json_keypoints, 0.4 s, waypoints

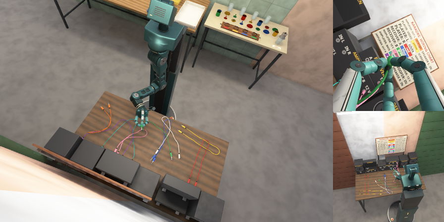R 454 70 270, 86 42 29, 19 -79 59, 8, tips 0 -11 151, 11 7 152, -10 6 151. Base. Camera 870 305 1374, -47 -10 -88, -39 91 11
{"arm": {"points": [351.0, 19.7, 235.3, 451.7, 81.2, 261.6, 457.0, 59.3, 277.8], "thumb": [0.0, -11.4, 150.9], "index": [11.4, 6.6, 151.9], "middle": [-10.3, 6.0, 151.4]}, "base": [0.0, 0.0, 0.000]}

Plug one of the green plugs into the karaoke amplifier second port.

{"arm": {"points": [416.8, 39.0, 200.5, 531.9, 73.4, 184.2, 537.8, 45.7, 202.7], "thumb": [-1.0, 7.8, 139.7], "index": [-18.6, -6.4, 129.8], "middle": [16.6, -8.0, 131.4]}, "base": [0.1, 0.0, 0.000]}
